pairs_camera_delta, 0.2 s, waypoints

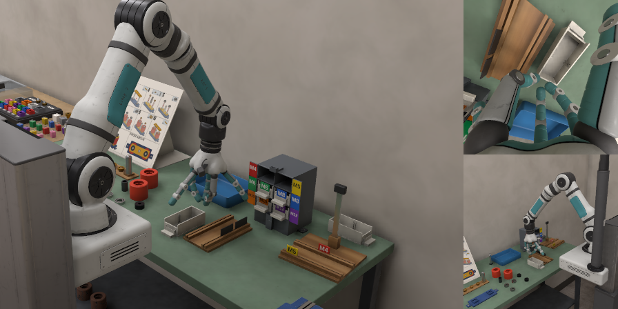R -79 127 1695, -13 94 32, -43 -34 83, 15, tips 0 -15 146, 113 -37 129, 9 13 147, -9 12 147, -112 -37 129. Base. Camera 852, 4 -92 -38

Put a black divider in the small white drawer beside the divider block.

position x=+4 y=+0 z=-6 rotation rx=-0.2 ry=+15.2 rz=+5.2 thumb thumb_x=+0 thumb_y=-1 thumb_z=+0 index index_x=-1 index_y=+1 index_z=+1 middle middle_x=+0 middle_y=+0 middle_z=+0 ring ring_x=-1 ring_y=+1 ring_z=+0 little little_x=+0 little_y=+0 little_z=+0 | base forward=+1 left=+0 turn_left=+0.0
